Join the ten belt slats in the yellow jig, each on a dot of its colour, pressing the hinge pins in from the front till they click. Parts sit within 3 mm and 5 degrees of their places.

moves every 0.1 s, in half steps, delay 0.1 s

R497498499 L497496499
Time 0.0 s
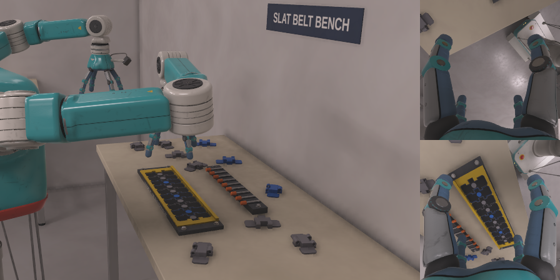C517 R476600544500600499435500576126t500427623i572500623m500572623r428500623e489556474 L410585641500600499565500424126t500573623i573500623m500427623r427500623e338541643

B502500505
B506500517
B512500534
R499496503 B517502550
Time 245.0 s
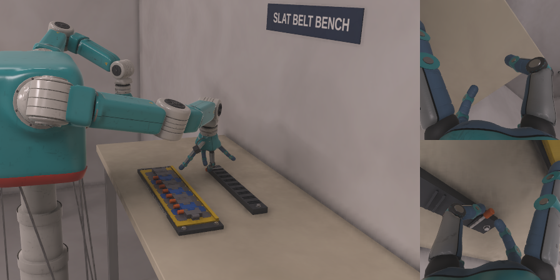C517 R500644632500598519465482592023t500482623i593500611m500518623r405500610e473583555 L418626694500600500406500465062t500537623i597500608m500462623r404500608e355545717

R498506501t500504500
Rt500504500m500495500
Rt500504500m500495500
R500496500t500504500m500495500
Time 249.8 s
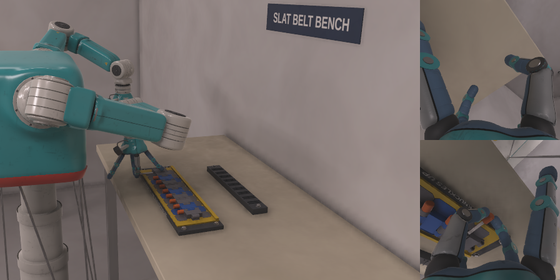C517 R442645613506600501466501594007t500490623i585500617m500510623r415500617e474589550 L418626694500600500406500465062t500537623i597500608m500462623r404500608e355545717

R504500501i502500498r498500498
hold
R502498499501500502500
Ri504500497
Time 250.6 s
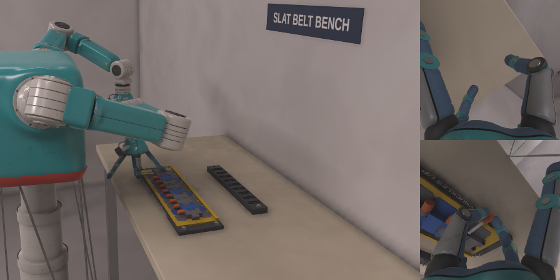C517 R443645613506600502465500594007t500490623i592500613m500510623r415500617e474589549 L418626694500600500406500465062t500537623i597500608m500462623r404500608e355545717

R507498502r498500498
R508498504i502500498
R510498505i502500498
R512498505
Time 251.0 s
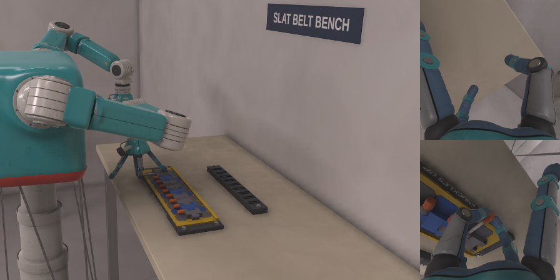C517 R445646614506600502466500594007t500490623i589500615m500510623r414500617e475589549 L418626694500600500406500465062t500537623i597500608m500462623r404500608e355545717

Ri502500498r498500498
Ri502500498
hold
hold
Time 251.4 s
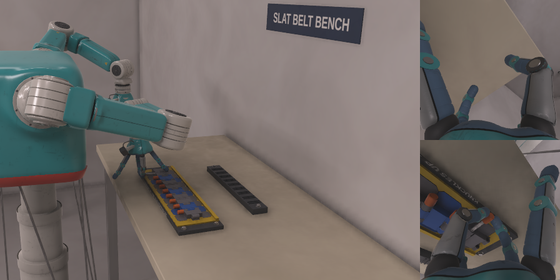C517 R446645615506600502466500594007t500490623i586500617m500510623r416500618e475588549 L418626694500600500406500465062t500537623i597500608m500462623r404500608e355545717

Rt500505498i502500499m500493497r499500499
Rt500500499i501500499m500499500r499500500
Rt500499500m500502500
Rt500497500m500503500
Rt500496500i498500501m500504499r501500501
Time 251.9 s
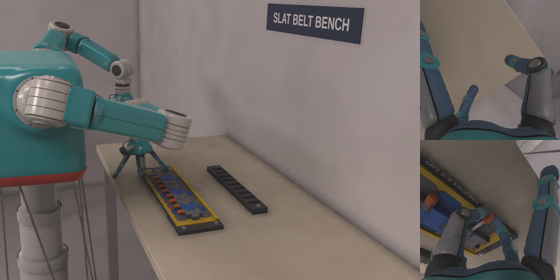C517 R446645615506600502466500594010t500488623i586500617m500512624r415500618e475588549 L418626694500600500406500465062t500537623i597500608m500462623r404500608e355545717

Rt500492500i501500500m500508500r499500499
Ri506500496r496500497
Rt500495500i509500494r489500491
Ri507500494m500503500r490500492
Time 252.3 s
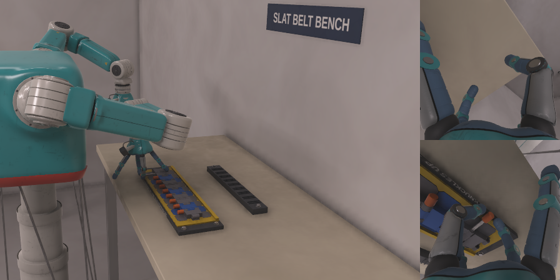C517 R446646615506600502466500594023t500481623i588500615m500518623r415500617e475588549 L418626694500600500406500465062t500537623i597500608m500462623r404500608e355545717

hold
R492496496i503500497
R484496490
R483496484497502499500
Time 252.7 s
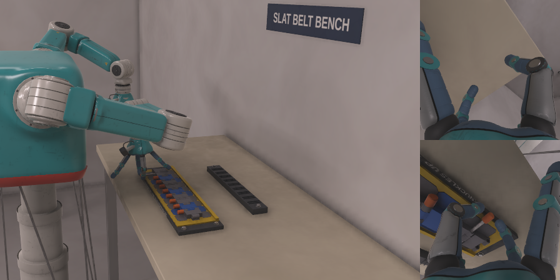C517 R446646614505600502466500594028t500479623i592500612m500521623r408500612e475588549 L418626694500600500406500465062t500537623i597500608m500462623r404500608e355545717

R489494478495508497500
R497492478492512496500r498500498
R502494480492514494500
R507494487494510495500
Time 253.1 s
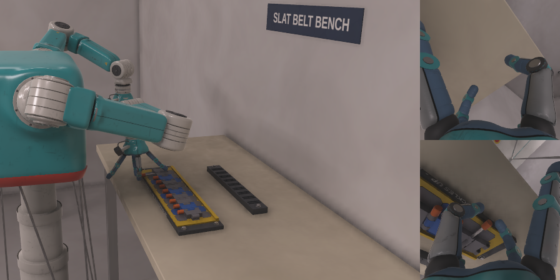C517 R444645610507600498470504595028t500479623i592500613m500521623r408500612e475589548 L418626694500600500406500465062t500537623i597500608m500462623r404500608e355545717

R512496498r495500496
R521498506498502501500
R526498511r494500495
R529496512r497500497
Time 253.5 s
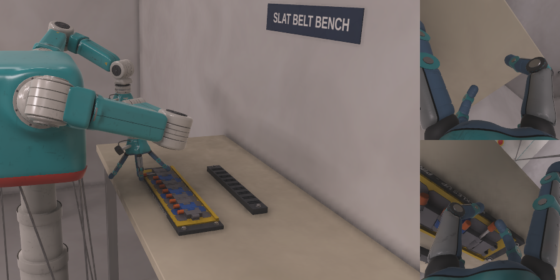C517 R447645609508600495475507597028t500479623i592500613m500521623r406500611e475588548 L418626694500600500406500465062t500537623i597500608m500462623r404500608e355545717

R535496512r499500499
R537498512
R546498513
R550498514
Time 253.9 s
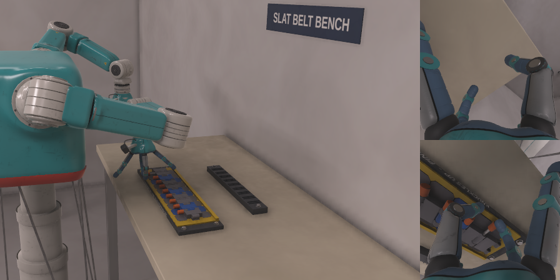C517 R449644611506600494473507596027t500479623i592500613m500520623r404500608e475587548 L417626694500600500406500465062t500537623i597500608m500462623r404500608e355545717

hold
hold
Rm500502501
hold
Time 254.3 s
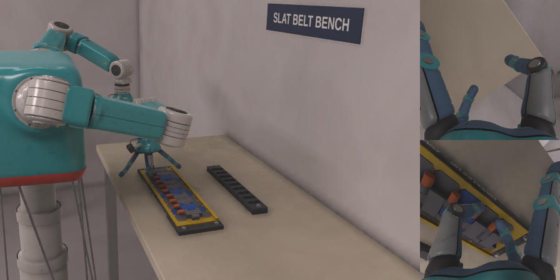C517 R453644613507600495473507596027t500479623i592500613m500520623r404500608e476586548 L418626694500600500406500465062t500537623i597500608m500462623r404500608e355545717

R510498499t500492500m500511501
R496496495t500483500m500522500
R490490495t500477500m500534498
R491480497t500477500m500540496
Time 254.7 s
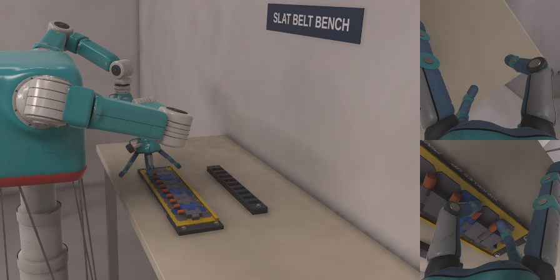C517 R453644612508600495474507596041t500472623i592500613m500526623r404500608e476586548 L418626694500600500406500465062t500537623i597500608m500462623r404500608e355545717

R490466488m500521498
R489452472503498501500m500504500
R487446450503496503500m500495502
R479446427502494506500m500494502
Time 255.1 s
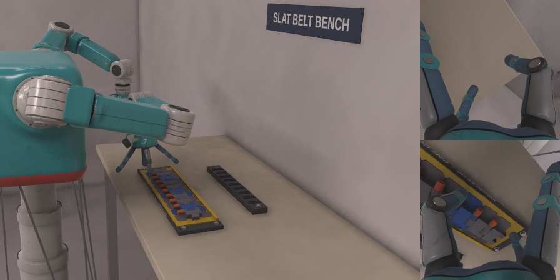C517 R451638609508600496474506596095t500450623i592500613m500558621r404500608e478584546 L418626694500600500406500465062t500537623i597500608m500462623r404500608e355545717

R475448412502492506500e533476437
R473450406504492507500e535456431
R475452412504492507500e529458432
R477458419502494506500e520472442
